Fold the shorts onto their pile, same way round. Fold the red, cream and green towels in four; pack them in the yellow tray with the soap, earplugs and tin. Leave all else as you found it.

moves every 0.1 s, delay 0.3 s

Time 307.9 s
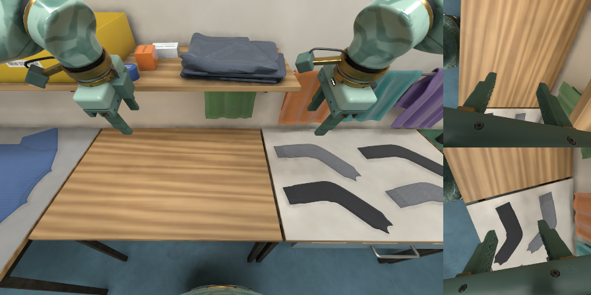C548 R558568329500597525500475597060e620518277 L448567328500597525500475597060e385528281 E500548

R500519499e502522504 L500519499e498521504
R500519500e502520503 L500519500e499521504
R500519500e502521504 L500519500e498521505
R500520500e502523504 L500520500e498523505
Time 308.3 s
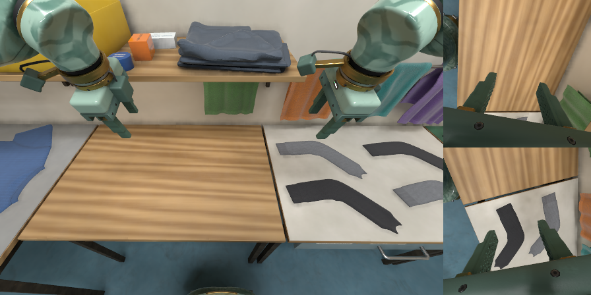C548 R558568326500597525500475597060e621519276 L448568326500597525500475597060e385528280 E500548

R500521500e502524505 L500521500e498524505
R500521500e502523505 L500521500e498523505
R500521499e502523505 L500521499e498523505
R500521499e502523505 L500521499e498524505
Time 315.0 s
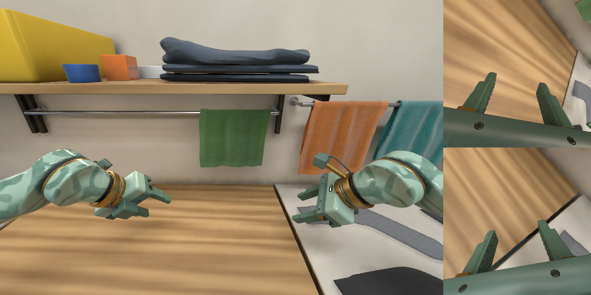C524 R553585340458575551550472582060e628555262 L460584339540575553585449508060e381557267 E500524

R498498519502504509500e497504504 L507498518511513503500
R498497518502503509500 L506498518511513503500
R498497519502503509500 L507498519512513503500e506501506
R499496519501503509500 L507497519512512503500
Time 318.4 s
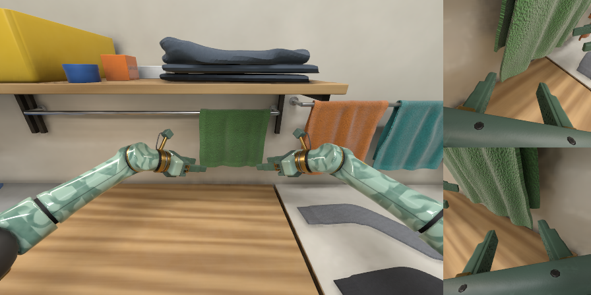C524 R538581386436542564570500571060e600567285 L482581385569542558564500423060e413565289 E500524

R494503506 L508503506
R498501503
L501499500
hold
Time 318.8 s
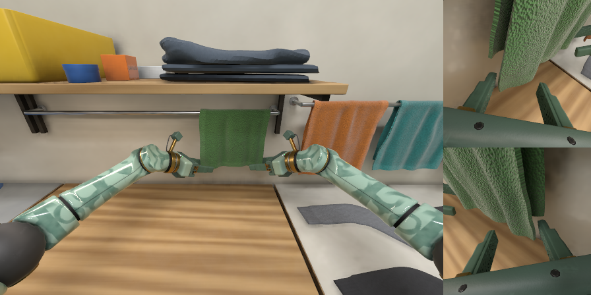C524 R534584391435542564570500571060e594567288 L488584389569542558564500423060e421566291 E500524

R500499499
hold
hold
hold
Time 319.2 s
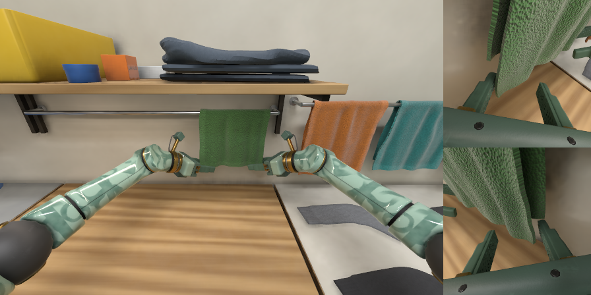C524 R534584392436542564570500571060e593567289 L488584390569542559564501423060e421566292 E500524

hold
hold
hold
hold
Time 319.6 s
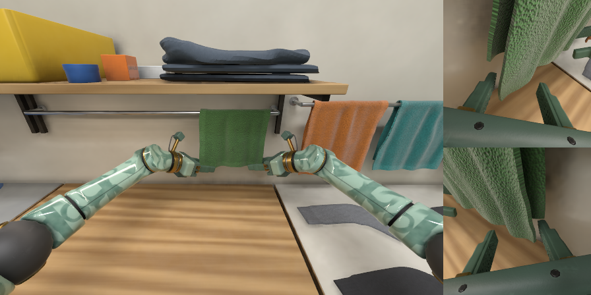C524 R534584391436542564571500571060e593567289 L488584390569542559564501423060e421566292 E500524

hold
hold
hold
hold
hold
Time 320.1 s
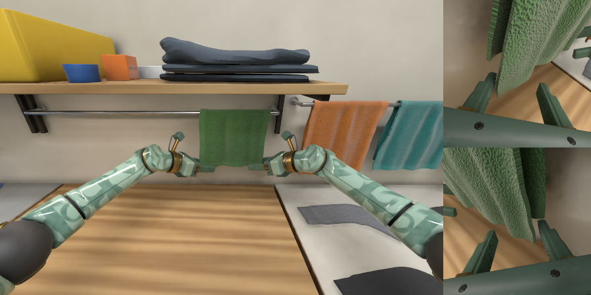C524 R534584391436542564571500571060e593567289 L488584390569542559564501423060e421566292 E500524

R500499499500500500460 L500499499500500500460
R500499499500500500460 L500499499500500500460
R500499499500500500460 L500499500500500500460
R500499499500500500479 L500499500500500500477
hold
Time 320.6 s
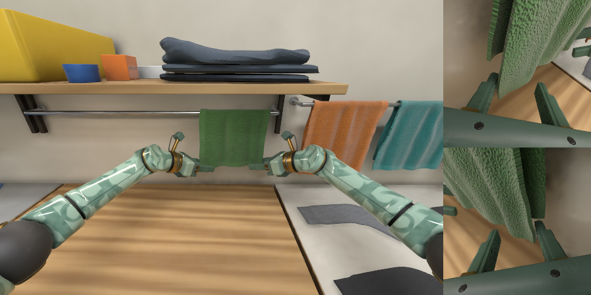C524 R534584391436542564571500571021e593567289 L488584390569542558564500423023e421566292 E500524

hold
hold
hold
hold
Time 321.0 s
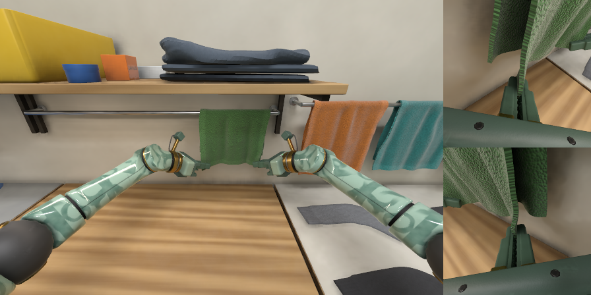C524 R534584391436542564571500571003e594567289 L488584390569542558564500423003e421566292 E500524

hold
hold
hold
hold
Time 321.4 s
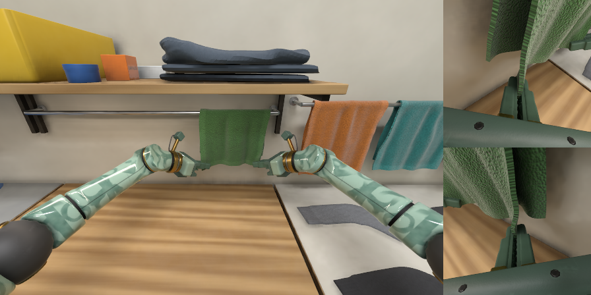C524 R534584391436542564571500571003e594567289 L488584390569542558564500423003e421566292 E500524

hold
hold
hold
hold
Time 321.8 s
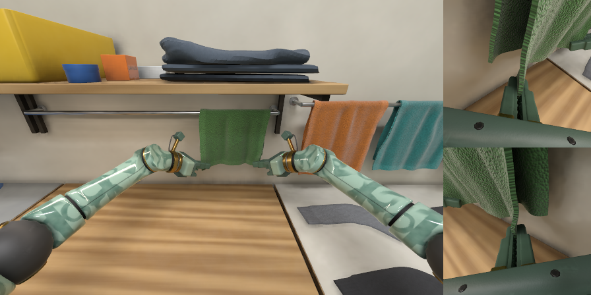C524 R534584391436542564571500571003e594567289 L488584390569542558564500423003e421566292 E500524

R500498495500499500500 L500499495499500500500
R500498490499499500500 L500498490
R500498483498498500500 L499497484498500500500
R499497478497497500500 L498497479497500499500
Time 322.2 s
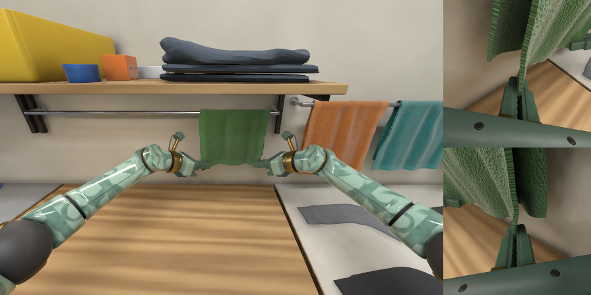C524 R534584391435542564570500571003e594567288 L488584390569543558564500424003e421566291 E500524

R499496474496497500500 L499496475496500499500
R499496471496496500500 L499495473496500500500
R499495469496496500500 L498495471496500500500
R498496469496496500500 L498496471496500500500
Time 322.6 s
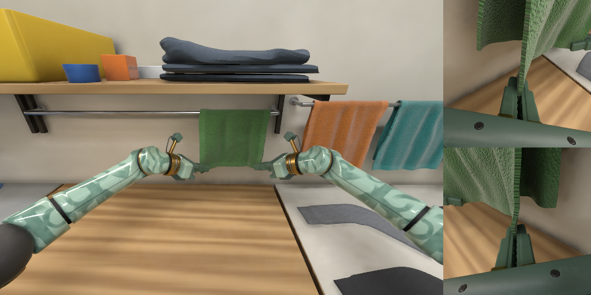C524 R533583383434545560568503573003e601567285 L488583381569544557565497424003e412566288 E500524

R498496469496496500500 L498496470496501500500
R498495469497496501500 L498495471496502500500
R499495470497497501500 L498495471497502500500
R498495470497497500500 L497494471498502499500
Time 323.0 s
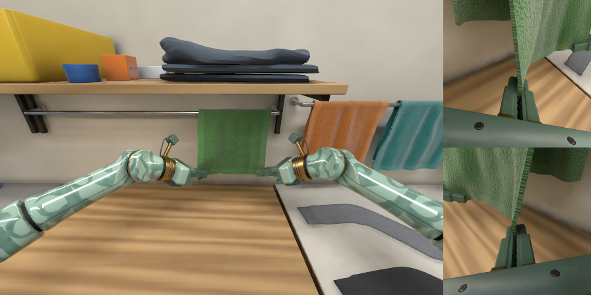C524 R533581370431548555565507576003e609566280 L487581370569547555565493424003e403564284 E500524

R498495470498497500500 L497494470498502499500
R498495470498498500500 L497495470497502500500
R498495470498498501500 L497495470497502500500
R497494470498497501500 L497494470498502499500e484494488
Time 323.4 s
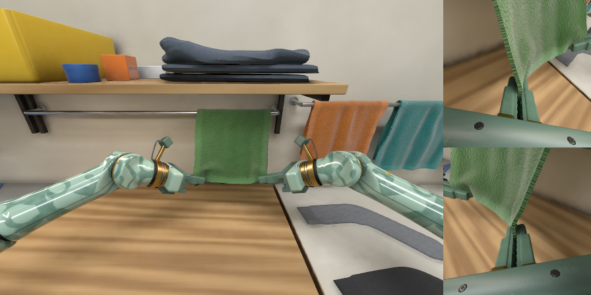C524 R532579358429549550562510578003e616565274 L486579357571549552563490423003e395563279 E500524

R496494470498497500500 L497494471498502499500
R497493471498498500500 L497493472498503500500
R498493472498498500500 L497492472498503500500
R498492471498497501500 L497492471
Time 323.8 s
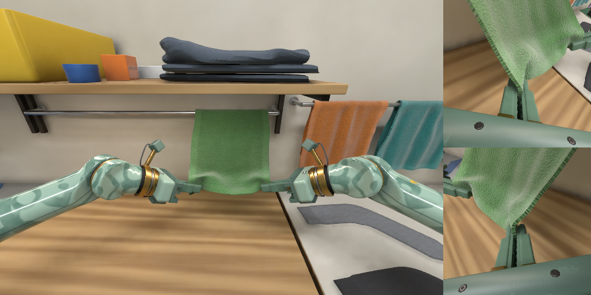C524 R531577345427550547560512579003e621563269 L485577345572550549561487422003e389561274 E500524

R497491472499497501500e510493488 L497491472499502499500
R497491471500497501500 L497490472500503498500
R497490471500497501500 L497489471500503498500
R497489472500497502500 L497489472500503499500
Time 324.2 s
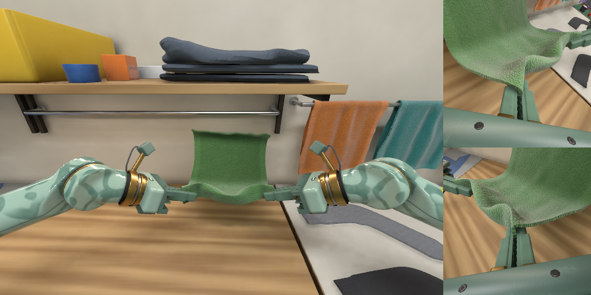C524 R530574334426550544558514581003e625561264 L483574333573550546559486421003e383559269 E500524

R496487473501497502500 L497487473500503499500
R497486473 L497486473500503498500
R497486473500497501500 L497485473500503498500
R497486474500497501500 L498485475501503499500
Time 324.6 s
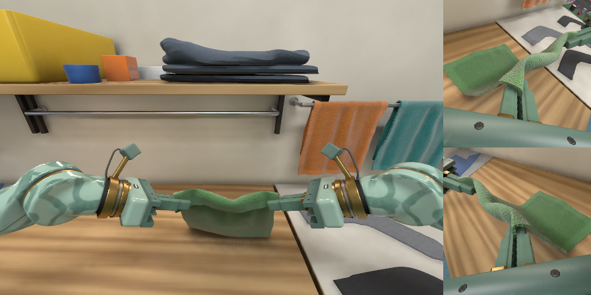C524 R529569322423548542555514583003e629559259 L482569321576549543556485418003e378558263 E500524

R497485476500497501500 L498484476501503499500
R497483476501497502500 L498483477
R497482476501497502500 L498482477500502498500
R498480477 L499480478500503498500
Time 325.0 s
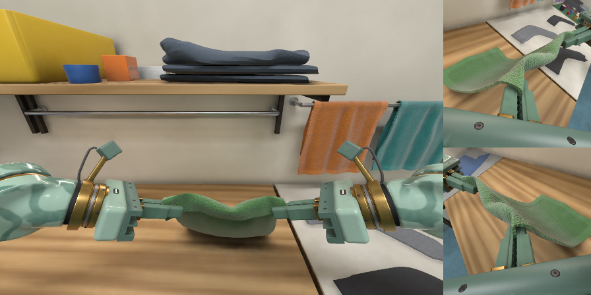C524 R528563311421547540552515584003e632557255 L481563311578547541553485416003e375555258 E500524

R498479479500498501500 L499478479501503498500
R498478481501497502500 L499477480501503498500
R498477482501497502500 L499476482501502498500e496489493
R499476485501497503500e502490497 L499475485501502497500e498489493
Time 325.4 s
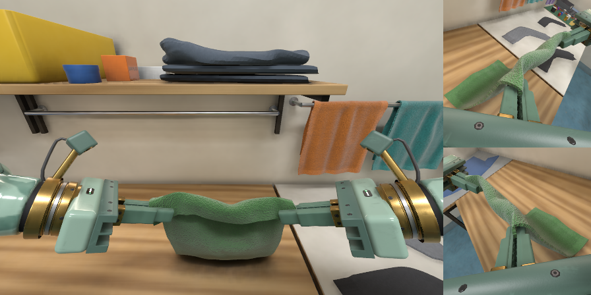C524 R527554302419545539549515586003e633553252 L480554301580545539550485415003e372552254 E500524

R500474487501497504500 L499473488501503496500
R500472490502498505500 L500472489502503495500
R500471491503498505500 L500471491502502495500
R500471492502498505500 L500470492502502495500
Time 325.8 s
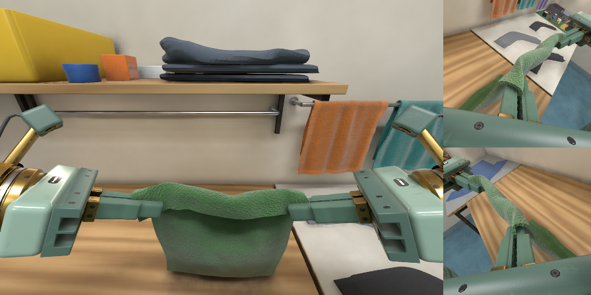C524 R527544295416541536545515588003e634550250 L479544295583541537547484413003e371548251 E500524

R501471491502498505500 L500471491502502495500
R501472491502498505500 L500472490502502495500
R500474491502499504500 L499474490502501495500
R500478492502499503500 L499478492502501496500
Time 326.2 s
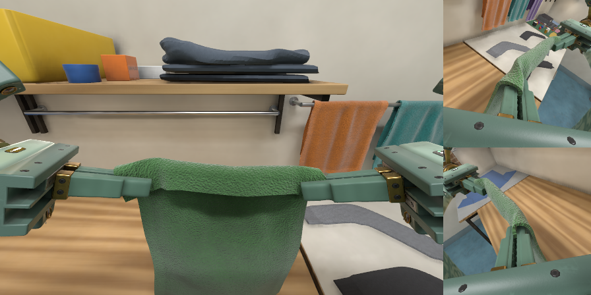C524 R527531292413533536542516589003e634547250 L479531291587534537544484411003e371545250 E500524

R500484493501499503500 L500483494
R500489495 L501488495501501498500
R500494497
hold
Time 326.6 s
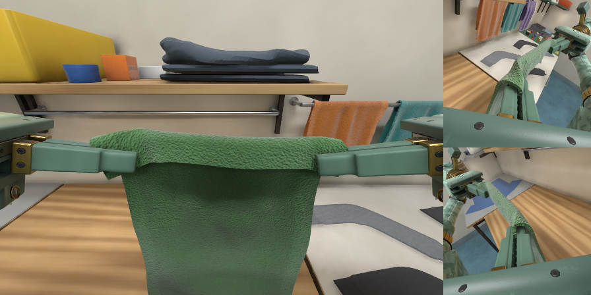C524 R527522288411528535541516590003e634546251 L479522288589528536542484411003e371544251 E500524

L500499499
L500499499
hold
hold
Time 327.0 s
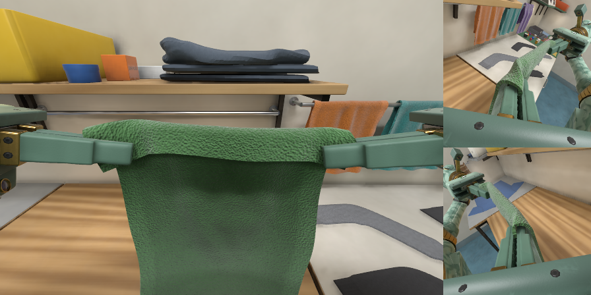C524 R527520288411528535540516590003e634545251 L479520287589527536541484410003e371543251 E500524

E500502
E500519
E500547
E500575
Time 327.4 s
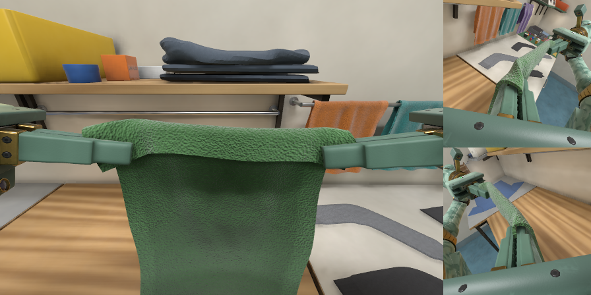C524 R527520288411528535540516590003e634545251 L479520287589527536541484410003e371543251 E500524

E500587
E500576
hold
hold
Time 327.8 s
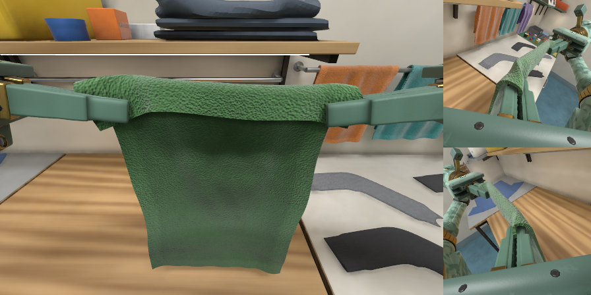C538 R527514289411528535540516590003e634539252 L479514288589527536541484410003e371537252 E500538

hold
hold
hold
hold
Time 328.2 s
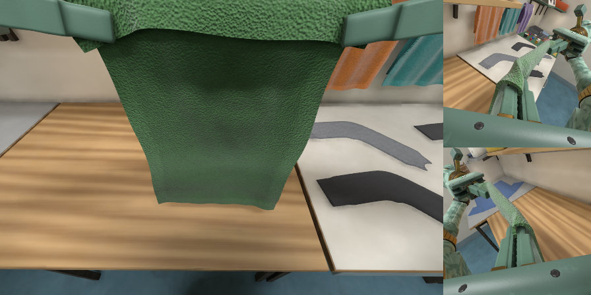C548 R527510290411528535541516590003e634535253 L479510290589527536541484410003e371533254 E500548

hold
hold
hold
hold
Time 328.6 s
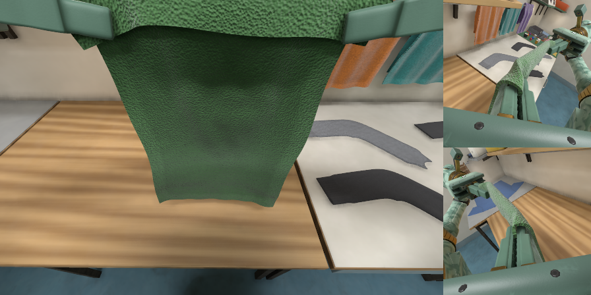C548 R527510290411528535541516590003e634535253 L479510290589527536541484410003e371533254 E500548

hold
hold
hold
hold
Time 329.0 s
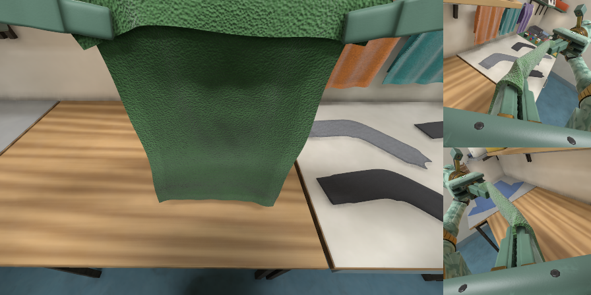C548 R527510290411528535541516590003e634535253 L479510290589527536541484410003e371533254 E500548

hold
R500502501 L500503501
R500506503 L500507503500500500500
R500511505 L500511505
R500515506 L500515506
R500518508501501500500 L500518508500499501500
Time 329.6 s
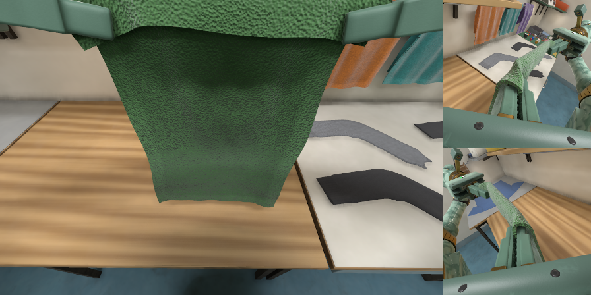C548 R527511291411528535541516590003e634536253 L479511291589527536541484410003e371534254 E500548

R500519510 L500520511
R500520512500501500500 L500520513500499501500
R500519513499501500500 L500519513
R500518514500502500500 L500518514500498500500
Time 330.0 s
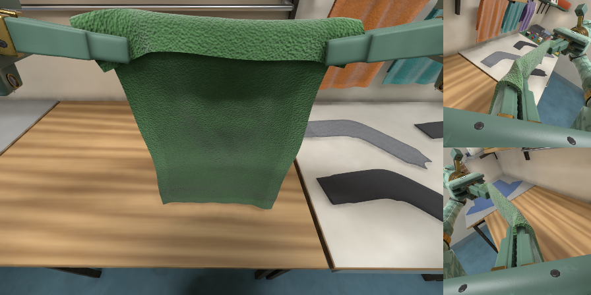C548 R527518294411527537542515590003e635539251 L479518294589528537542484411003e370537253 E500548

R500518515500502499500 L500518515500498501500e499504500
R499517516 L500517516500498501500
R499517516500501499500 L500517516
R500516516500502499500 L500518516499499501500
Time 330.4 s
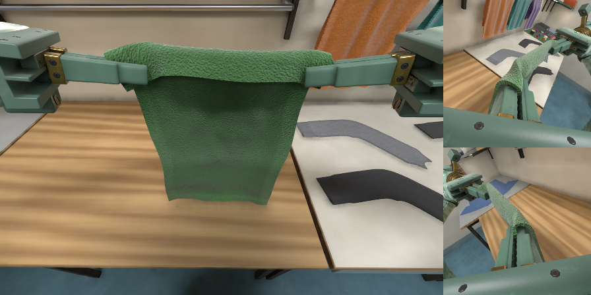C548 R527527300412528539544515589003e635542251 L479527300588528539544484412003e370539253 E500548

R500516516 L500517516499498501500
R500517516499502499500 L500517517499498501500
R500518517498502498500e497503506 L500518516499498502500
R500517516498501498500 L500518516498498502500
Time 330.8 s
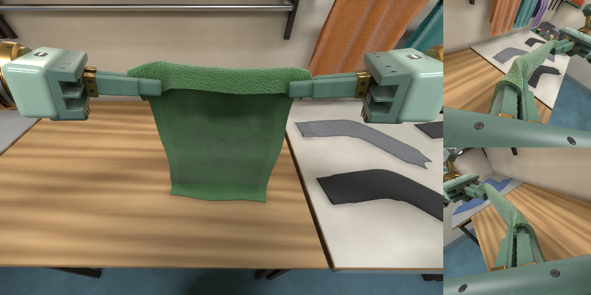C548 R527534308413529540546515588003e634545254 L479534307587530540546484413003e371542255 E500548

R500517516498501498500 L500518516498498502500
R500517516498502498500 L500518516498499502500
R500517517498502498500 L499518516498499503500
R500517516498502498500 L499518516498498503500
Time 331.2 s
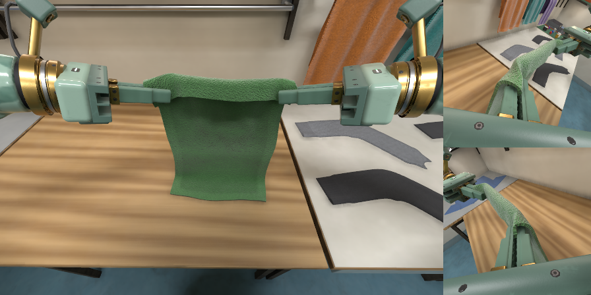C548 R527543315415533541548516587003e632547257 L479542315585533542549484414003e373545258 E500548

R501517516498502497500 L500518516498498502500
R501516517498502497500 L500516517498498502500
R500516517498501498500 L500516517498498503500
R500516517497501498500 L499516517497499503500
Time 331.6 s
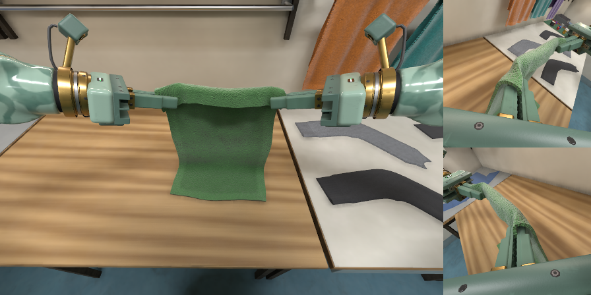C548 R527550322417537542550517585003e630550260 L479551322583537542551483416003e375548261 E500548

R500516518496501497500 L500516517496499503500
R500516518495501497500 L500516517495499503500
R500516518495502497500 L500516518495498503500
R500516518496502497500 L500516518495499503500
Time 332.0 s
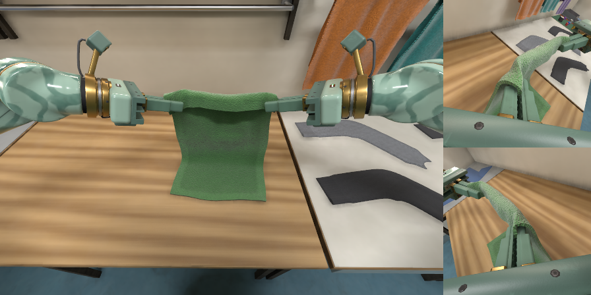C548 R527558330419541542552518583003e627552265 L479558330580542542553482417003e378550266 E500548

R500514518496501497500 L499515518496499503500
R500514519495501497500 L499514518496499503500
R500514518495501497500 L500514518495499503500
R500513516496501497500 L500513516496499503500
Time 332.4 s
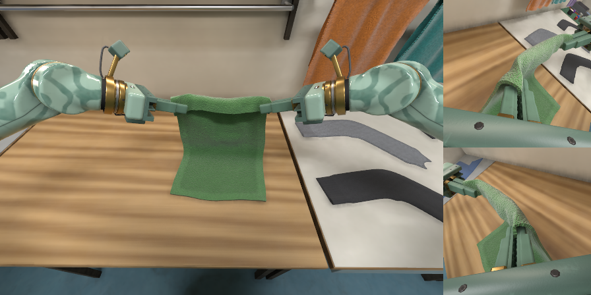C548 R527565338422548540554521581003e623554270 L479565337578549539554478419003e382552271 E500548

R501511515497501497500 L500511514497499503500
R500508511498501498500 L500507511497499502500
R500505507498501499500 L500505508
R500501504
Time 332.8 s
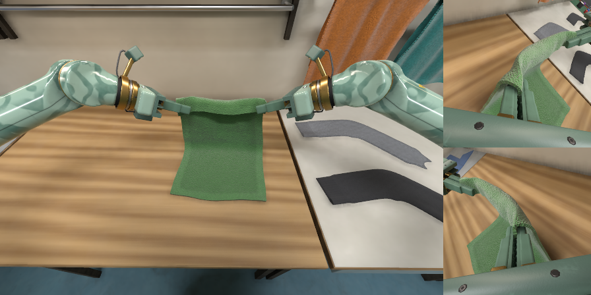C548 R527571345424554537556524579003e618554274 L479571345575554537556476421003e387552275 E500548

R500499501
hold
hold
L500500500
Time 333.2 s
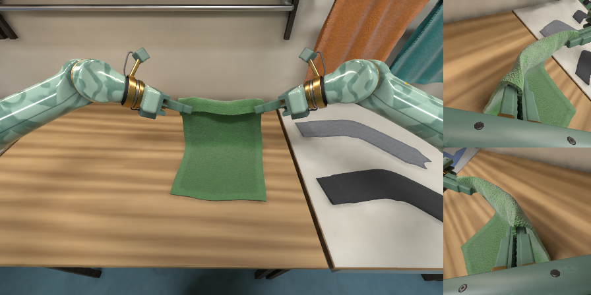C548 R527573348425556536557525578003e617555276 L479573348574556536557475422003e388553277 E500548

Le499496501
hold
hold
hold
hold
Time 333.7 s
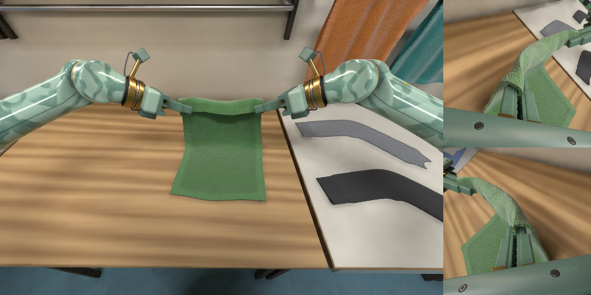C548 R527573348425556536557525578003e617555276 L479573348574556536557475422003e388551277 E500548

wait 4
R500502497498501500500 L499502497498499500500
R500505494497501499500 L499505495497499501500
R500508491495502499500 L499508492495499501500
R500511488493503499500e503497497 L499511490494499501500
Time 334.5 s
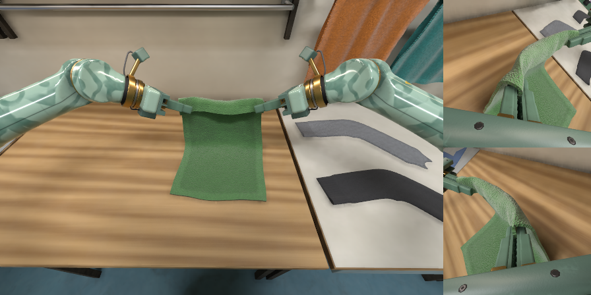C548 R527573348425556536557525578003e617555276 L479573348574556536557475422003e388551277 E500548

R500513485491503499500 L498513487492499501500
R500513483491503499500 L498513485491499501500
R500513481491503499500 L498512484491499501500
R500511480491502500500 L499511483491500501500
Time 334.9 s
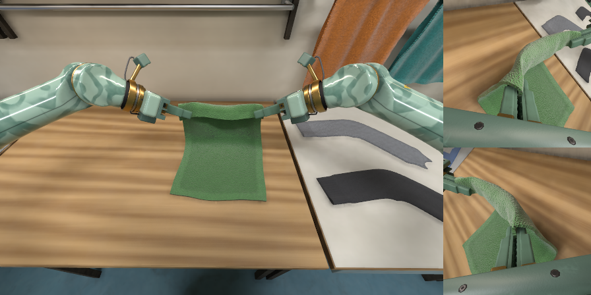C548 R527577344427560534560531574003e618554275 L479578344573560533559469425003e387552276 E500548

R499509479491502500500 L499509481491501500500
R499508479491502500500 L499508481491501500500
R499508478491502500500 L498508481492501501500
R500508478491501500500 L498508481492502501500
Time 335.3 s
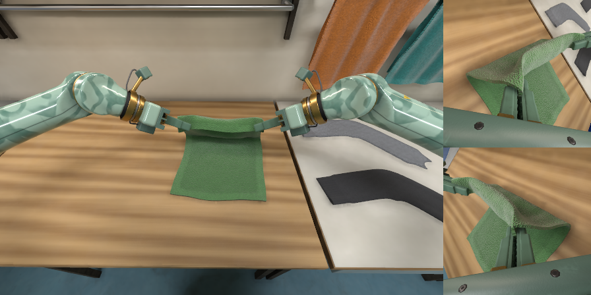C548 R527583336429564529563540567003e620555272 L478583338572565525559461430003e386553274 E500548

R500508478491501500500 L499508480491502501500
R499508478491502500500 L499508481491501501500
R499509478491502500500 L499508481491501501500
R499510478490502500500 L499509481490501501500
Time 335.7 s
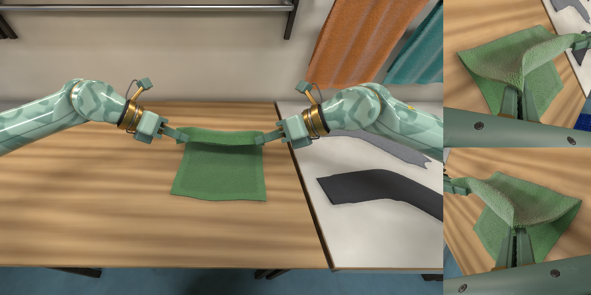C548 R527586327429567522564548560003e622555270 L477587330572568515558453434003e384553272 E500548

R499511479488502500500 L499510481488501501500
R500510480488502500500 L499511482488501502500
R500511479488501500500 L499511482488501502500
R500511479487501500500 L499511482488500502500
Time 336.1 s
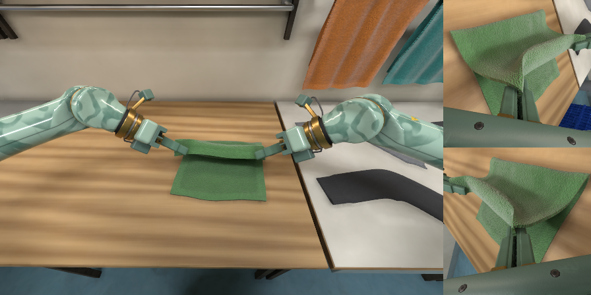C548 R526590318430570515566556550003e623557268 L477591322571570505558445440003e384554272 E500548

R499511480487502500500 L498512482487500502500
R499512480488502500500 L499512482488501502500
R500511482489502500500 L499510484489501502500
R501509485491501500500 L499509486491500502500
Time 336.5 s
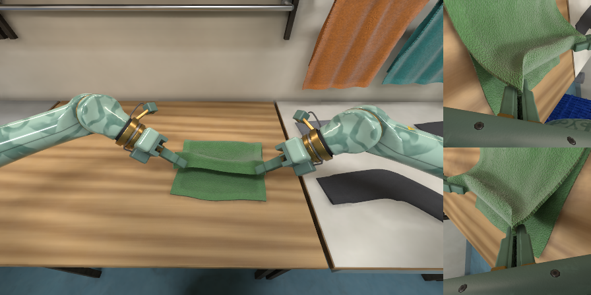C548 R526595310430571504567564538003e624558266 L477596314569572492560437451003e384555272 E500548

R500507488493501501500 L499507489493500501500
R500504492495501500500 L500505492495500500500
R500502496497501500500 L500502496497500500500
R500500498
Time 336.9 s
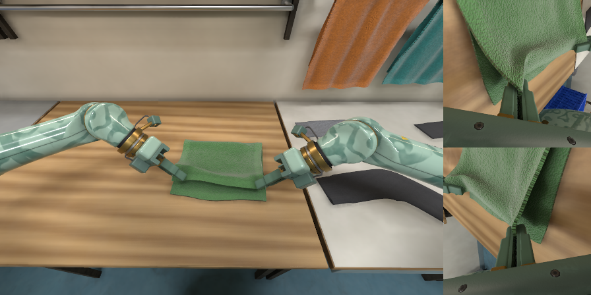C548 R526600302430571494568569527003e624560265 L476600308567571480561432460003e385557272 E500548

hold
hold
R500500497500499500500 L499499497
R500500495 L499499494
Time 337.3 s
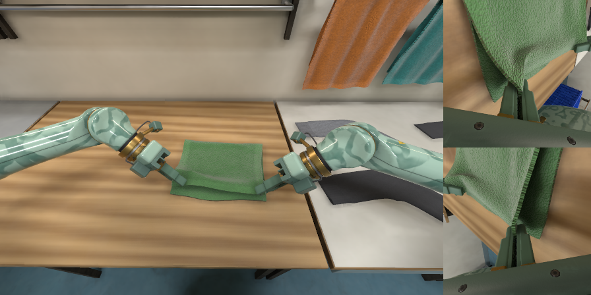C548 R526601301430571493568570523003e624561265 L476601306567571478561430462003e385557272 E500548

hold
hold
L500500499
hold
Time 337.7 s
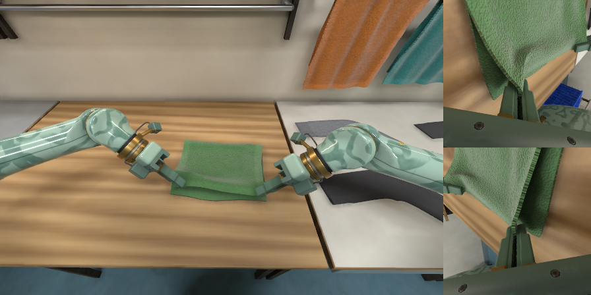C548 R526601300430571492567570524003e624561264 L476601305567571478561430462003e384557271 E500548

hold
hold
R500500499501500500519 L499499500500499500519
hold
L500499499500500500500
